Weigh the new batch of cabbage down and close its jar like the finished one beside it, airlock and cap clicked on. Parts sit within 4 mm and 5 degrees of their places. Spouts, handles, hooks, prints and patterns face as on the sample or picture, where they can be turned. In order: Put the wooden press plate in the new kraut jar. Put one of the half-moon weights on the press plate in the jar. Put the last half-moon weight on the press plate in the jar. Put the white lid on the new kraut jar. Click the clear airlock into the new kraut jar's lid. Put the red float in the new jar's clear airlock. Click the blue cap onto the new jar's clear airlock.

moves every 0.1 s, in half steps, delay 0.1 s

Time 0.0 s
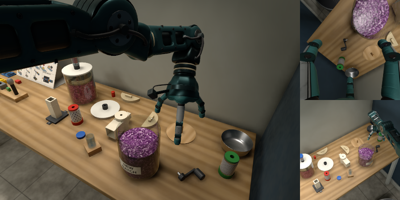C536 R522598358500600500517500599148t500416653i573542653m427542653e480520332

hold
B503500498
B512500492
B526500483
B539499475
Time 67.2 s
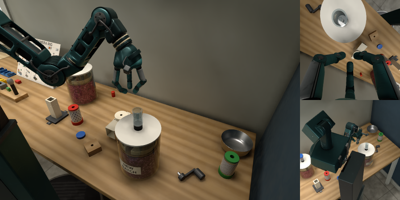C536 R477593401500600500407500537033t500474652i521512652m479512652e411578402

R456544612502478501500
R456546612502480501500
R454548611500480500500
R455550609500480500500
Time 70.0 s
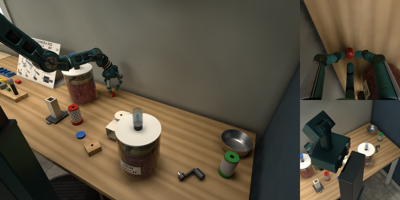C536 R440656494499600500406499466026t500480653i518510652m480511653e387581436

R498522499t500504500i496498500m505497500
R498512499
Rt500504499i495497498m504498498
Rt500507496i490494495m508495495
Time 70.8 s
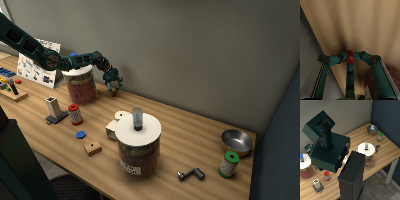C536 R440659494499600500406500466018t500484652i515508652m484509651e387581436

R502452496500504500500
R507426486500514500500
R513412468500522500500
R519408449500528500500
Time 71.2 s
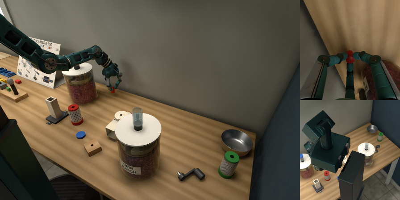C536 R442643490500600501403500477018t500484652i515508652m484509651e386583433

R527414433500528500500
R531422422499526502500
R535428417497526501500
R537436413497526501500
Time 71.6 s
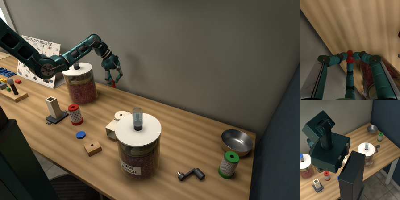C536 R448628474500600501400500495018t500484652i515508652m484509651e386586426

R536440409497524501500
R537442407499522502500
R537444407498522499500
R537446407498524499500
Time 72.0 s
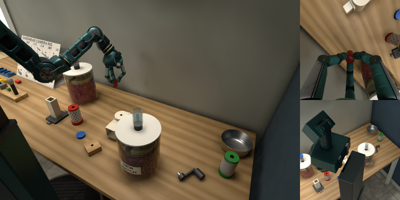C536 R455617457500600501400500509018t500484652i515508652m484509651e390586421

R538446405498524499500
R540446406500522500500
R538448405499522502500
R538450405499522502500
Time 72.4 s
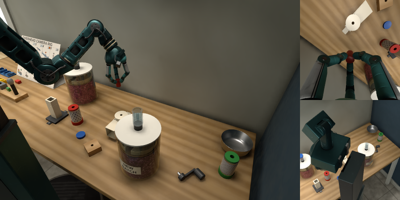C536 R462606438500600501403499526018t500484652i515508652m484509651e396585416

R538450405498522499500
R538450405498522499500i488493493m510495495
R538450405498522499500
R538452405500522500500
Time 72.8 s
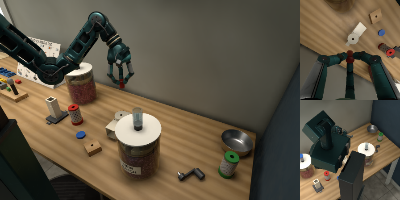C536 R471595416500600501409500542018t500484652i514508652m484509651e405581410

R539454403500522500500
R539456403500524500500
R540458402497524501500
R540462402497526501500
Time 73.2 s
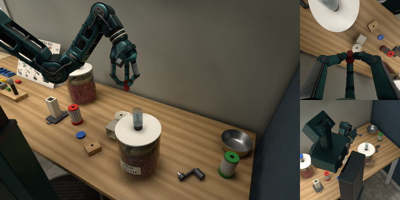C536 R478587398500600501417499555018t500484652i514508652m484509651e415575402

R539466399498526499500
R540474397498530499500
R539482399498532499500
R532496418500530500500
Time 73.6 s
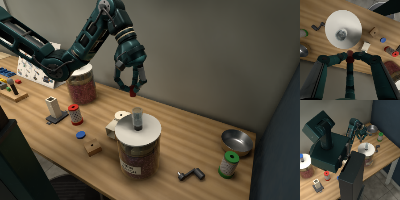C536 R486582377500600501430499571018t500484652i514508652m484509651e423567393

R523508442500526500500
R512514470498520499500
R506512487498516499500
R501508498
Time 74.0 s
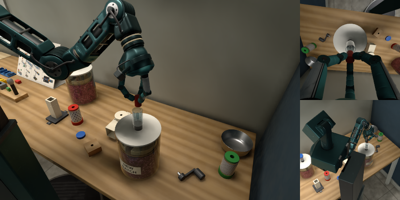C536 R489584369500600501442499581018t500484652i514508652m484509651e425564389

hold
hold
hold
R497502501498500499500
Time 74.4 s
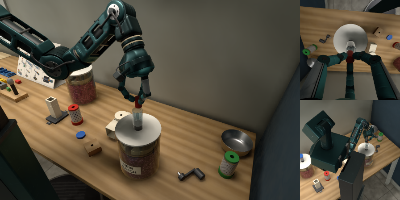C536 R489584369500600500442499582018t500484652i514508652m484509651e425564389

R496504500m509495496
R493510501
R496514500499500502500
R498528499
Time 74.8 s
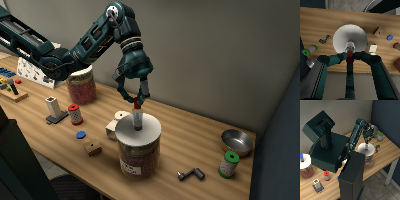C536 R488586369499600499442500582018t500484652i514508651m484509652e424566390

R500538500
R498538499
R500526500
R500514500
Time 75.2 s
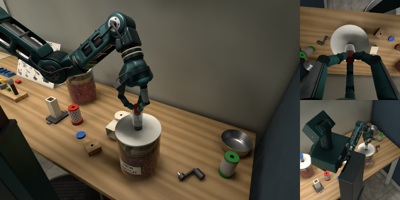C536 R488593369499600499442500582018t500484652i514508651m484509652e422568390

hold
hold
R500500500t500506497i491495495m507496497
R500498500t500502499i497498499m502499499
Rt500499500i501500500m499500500
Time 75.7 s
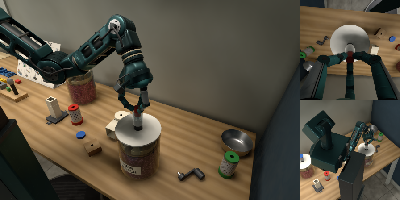C536 R488593369499600499442500582019t500483652i515509652m483510652e422568390

Rt500499500m499501500
Rt500498500i501501500m499501500
Rt500498500i502501500m498501500
Rt500496500i503502500m497502500
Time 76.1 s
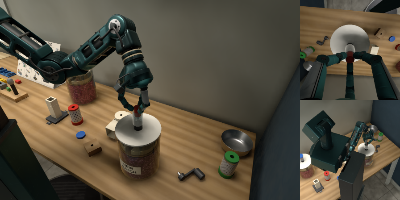C536 R488593369499600499442500582024t500481652i517510652m482511652e422568390

Rt500496500i503502500
Rt500496500i503502500
hold
Ri502501500
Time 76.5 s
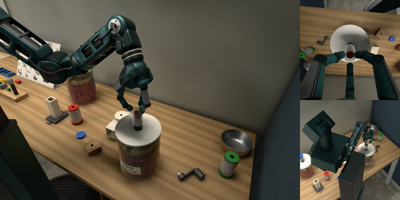C536 R488593369499600499442500582030t500477652i520511652m479512652e422568390

hold
hold
R492476503498502499500t500494500i505503500m495503500
R478458505499504497500t500488500i510506500m490506500
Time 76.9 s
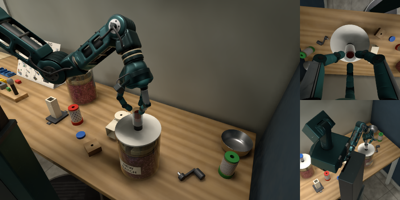C536 R488592369499600499443500582033t500475652i521512652m479512652e422568390

R446466516499506497500t500488500i510506500m490506500
R412496527498506499500
R397524535498506499500
R400544539498506499500
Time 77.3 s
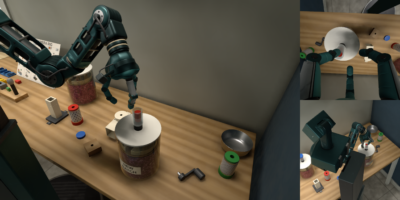C536 R473589374502600498446503584056t500463652i531518652m469518652e414576393

R406560540500506500500
R413568543502506501500
R418572543501506503500
R421574545501506503500
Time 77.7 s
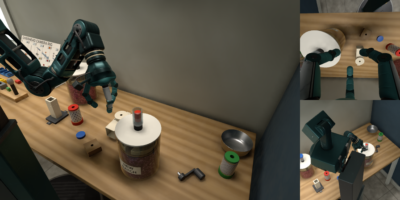C536 R453604383502600498450503587057t500463652i531518652m469518652e395588398

R420574546501506503500
R422572547502506501500
R423572546502508501500
R423574546502508501500
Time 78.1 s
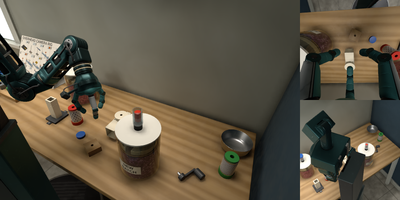C536 R437619393501600498455502589057t500463652i531518652m469518652e375594399

R425576546501508503500
R426578545502508501500
R429580542502508501500
R432584541502508501500
